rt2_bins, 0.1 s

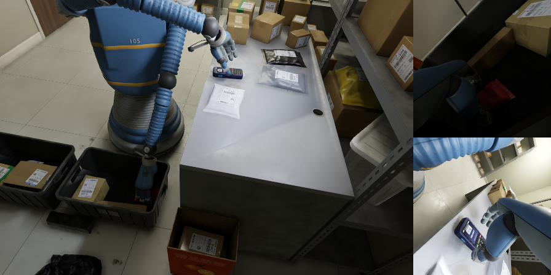R 383 457 815, 12 48 -87, -96 29 3, 100, tips 27 12 198, 37 138 200, 7 138 200, -22 139 194. L 600 -66 69, -2 12 -99, -88 48 8, 106, tips 26 -9 198, 37 -141 199, 7 -141 200, -22 -142 193. Camera 1471 -16 1497, -64 23 -73, 27 96 7

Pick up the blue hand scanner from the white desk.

0 128 128 122 128 127 128 90 128 128 128 128 128 128 128 128 128 128 128 128 128 128 128 128 128 128 80 128 128 128 128 128 128 128 128 128 128 128 128
